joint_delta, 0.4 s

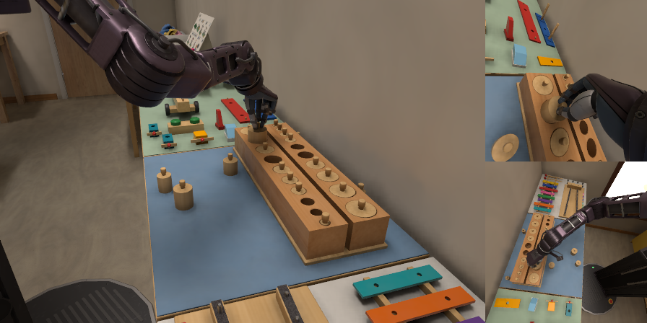R joints 14 46 -26 94 37 -51 14, 497 -279 112, 2 -2 -100, 99 17 1, 4, tips 13 31 105, 20 48 105, 6 47 106, -9 36 47, -18 35 43. Torso joints 759. Base. Camera -116 -827 423, 64 62 -45, 70 -72 -1

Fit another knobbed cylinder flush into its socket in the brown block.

R498491496483495516494496t501513495i498494498m499493497r500500500l500500500 B500500500
